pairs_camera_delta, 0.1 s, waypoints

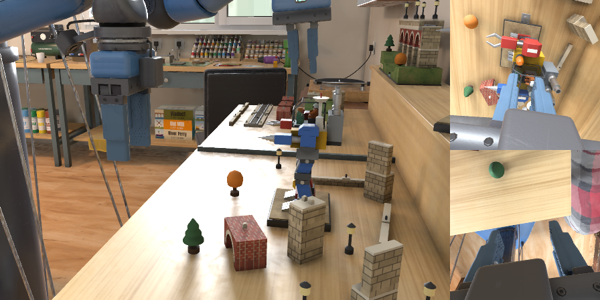R -127 -8 588, 0 96 29, -20 28 -94, 60. L 136 -144 759, 8 97 24, 97 -3 -23, 20. Base. Camera 1138, 0 -96 -29

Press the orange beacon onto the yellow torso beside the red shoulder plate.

R: position x=+0 y=+0 z=+0 rotation rx=-0.1 ry=+0.2 rz=-0.1 | L: position x=-12 y=+11 z=-83 rotation rx=+6.9 ry=-0.3 rz=-0.8 grip=+40 | base forward=+0 left=+0 turn_left=+0.0
